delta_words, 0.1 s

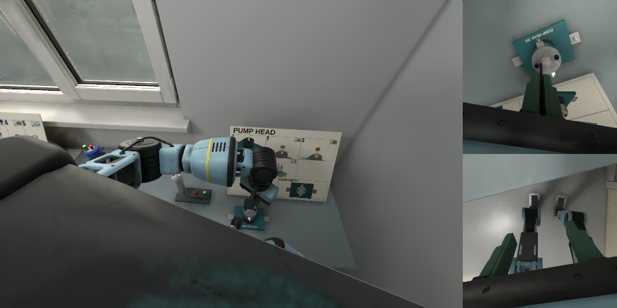R -11 593 101, 0 100 1, 100 0 -7, 70. L 84 584 303, 0 100 1, -77 0 64, 4. Base. Head 22 48. Camera 721, 0 74 67, 100 0 0

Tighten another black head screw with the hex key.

R right 0 L right 2 away 1 ccw 28 close 4
